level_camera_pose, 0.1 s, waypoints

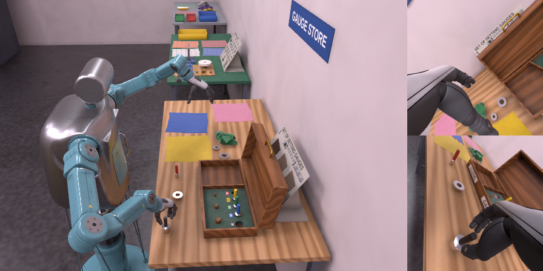R -159 1067 1019, 0 100 0, 67 0 74, 37, tips 15 21 124, 23 72 125, 6 73 126. L -13 760 1524, 0 100 0, -100 0 -7, 96, tips 15 12 123, 21 -106 124, 4 -106 125. Base. Camera 1143, 0 53 84, 100 0 0
R460767505500600500567500574037t500500500i500500500m500500500 L497690631500600500400500493096t500500500i500500500m500500500 B500500500

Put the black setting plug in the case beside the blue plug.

R460772505500600500567501574037t499500500i501500500
